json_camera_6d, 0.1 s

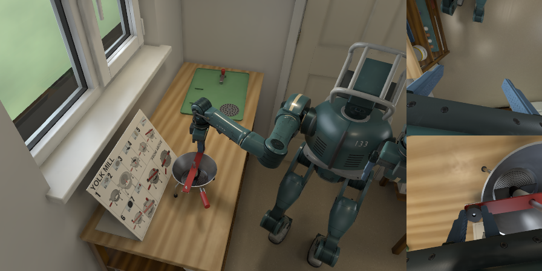R -8 47 1266, -1 72 70, -22 68 -70, 27. L 492 132 807, 0 72 69, 82 40 -41, 110. Base. Camera 1054, 0 -72 -69
{"right": {"position": [-0.008, 0.047, 1.266], "rotation": [0.975, 0.161, -0.151, -0.220, 0.680, -0.699], "gripper": 0.027}, "left": {"position": [0.492, 0.132, 0.807], "rotation": [0.568, -0.567, 0.597, 0.823, 0.395, -0.407], "gripper": 0.110}, "base": [0.000, 0.000, 0.000]}

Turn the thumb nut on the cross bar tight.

{"right": {"position": [-0.008, 0.048, 1.267], "rotation": [0.972, 0.166, -0.167, -0.235, 0.679, -0.695], "gripper": 0.044}, "left": {"position": [0.491, 0.133, 0.807], "rotation": [0.568, -0.568, 0.596, 0.823, 0.395, -0.408], "gripper": 0.110}, "base": [0.000, 0.000, 0.000]}
